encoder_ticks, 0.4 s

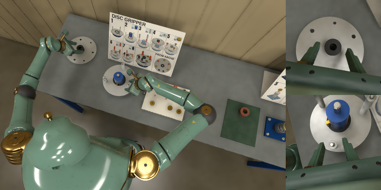R joints 95 49 -105 116 -106 50 -22, 449 -105 968, 15 53 -84, 96 -29 -1, 44. L joints 60 30 -43 56 -130 73 -58, 674 257 908, 43 -41 -81, -71 -71 -1, 65. Torso joints 350. Base. Camera 106 -219 2007, 28 3 -96, 13 -99 1
3126,2611,852,3364,844,2615,1800,44,2733,2389,1564,2687,567,2883,1386,65,350,0,0,2048

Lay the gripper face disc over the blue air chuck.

3168,2596,837,3281,989,2742,1435,44,2738,2347,1563,2612,576,2845,1358,65,350,0,0,2048
